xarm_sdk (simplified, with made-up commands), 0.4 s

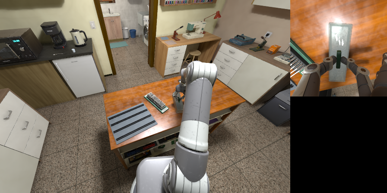R 680 -214 78, 0 -1 -100, -6 -100 1, 9, tips 0 -17 178, 30 126 156, 0 15 180, -30 126 156. Camera 19 151 832, 68 -5 -73, -7 -100 0
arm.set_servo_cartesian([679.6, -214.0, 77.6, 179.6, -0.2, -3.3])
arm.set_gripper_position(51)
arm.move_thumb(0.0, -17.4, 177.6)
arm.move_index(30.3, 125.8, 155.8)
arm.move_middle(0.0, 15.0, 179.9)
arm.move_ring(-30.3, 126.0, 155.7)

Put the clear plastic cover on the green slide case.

arm.set_servo_cartesian([679.5, -213.9, 99.1, 179.5, -0.2, -3.3])
arm.set_gripper_position(0)
arm.move_thumb(0.0, -11.7, 175.8)
arm.move_index(30.3, 125.9, 155.7)
arm.move_middle(0.0, 0.8, 174.1)
arm.move_ring(-30.3, 125.5, 156.1)
